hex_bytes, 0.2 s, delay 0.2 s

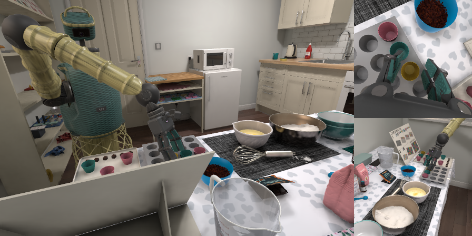R -28 367 593, 37 91 -19, -47 0 -88, 56. Base. Camera 424, -2 37 93, 100 5 0

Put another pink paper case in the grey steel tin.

81280E7A38008008007FC800800800
